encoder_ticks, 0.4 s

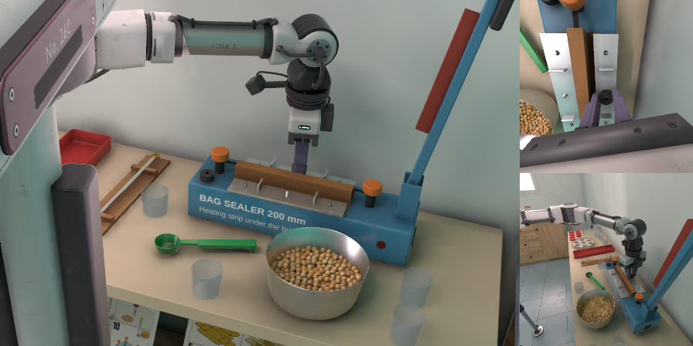R joints -1 90 93 75 -88 -86 -163, 741 -373 96, 6 -1 -100, 100 -3 6, 22. Torso joints 614. Base. Camera -300 -310 710, 85 0 -52, 4 -100 7
2042,3073,3102,2907,1052,1069,191,22,614,0,0,2048

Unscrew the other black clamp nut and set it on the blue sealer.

2038,3073,3100,2918,1061,1075,161,37,614,0,0,2048
